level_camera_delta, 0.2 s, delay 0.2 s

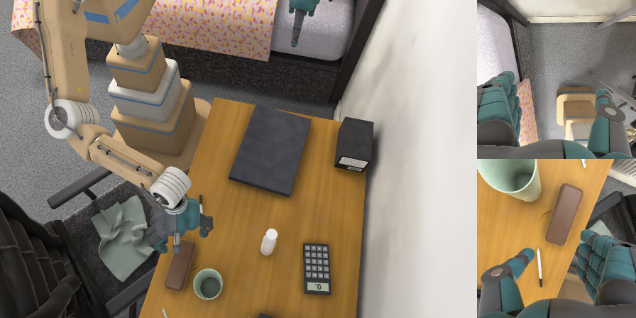R -164 970 257, -3 99 -14, -100 -4 -8, 91, tips 0 -60 181, 43 57 184, 14 57 184, -14 57 184, -43 57 184. L 248 959 1125, 0 100 0, -24 0 -97, 156, tips 0 97 180, 43 -93 183, 14 -93 183, -14 -93 183, -43 -93 183. Camera 1055, 0 89 46, 100 0 0

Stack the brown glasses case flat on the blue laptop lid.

R493501446496535497501t500499500i500500500m500500500r500500500l500500500 L500500500500500500500
